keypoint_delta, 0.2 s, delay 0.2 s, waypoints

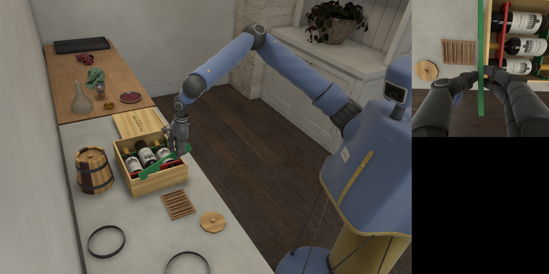R -91 872 1077, -10 100 0, -44 -5 90, 3, tips 0 -13 176, 15 12 179, -15 13 177. Base. Camera 1101, 3 59 81, 100 -5 0

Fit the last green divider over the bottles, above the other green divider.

R451482594476496496480496488t500521490i500481491m500481491 B500500499
